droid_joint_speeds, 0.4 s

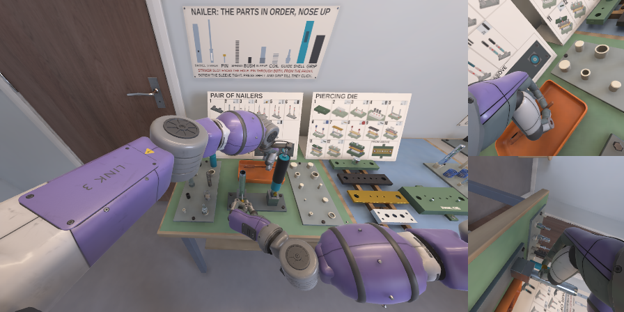R joints 93 38 -115 125 -36 -50 23, 442 34 859, 93 13 -34, -14 99 0, 0, tips 15 36 124, 16 57 125, 7 44 63, -10 42 56. L joints 110 -2 -110 39 92 -48 30, 646 -55 817, -25 -2 -97, -93 29 23, 0, tips 19 -36 106, 19 -53 108, 6 -44 66, -10 -42 58. Torso joints 408. Base. Head 10 42. Camera 177 14 1295, 73 13 -67, 17 -99 0

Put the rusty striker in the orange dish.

[0.00, 0.00, 0.00, 0.00, 0.00, 0.00, 0.00, 1.00, 0.000, 0.000, 0.000, 0.000, 0.000, 0.000, 0.000, 0.000, 0.000, 0.000, 0.000, 0.000, -0.14, -0.16, 0.09, -0.35, 0.09, -0.09, -0.23, 0.99, 0.000, 0.000, 0.000, 0.000, 0.000, 0.000, 0.000, 0.000, 0.000, 0.000, 0.000, 0.000, 0.000, 0.000, 0.000, 0.000, 0.00, 0.00]
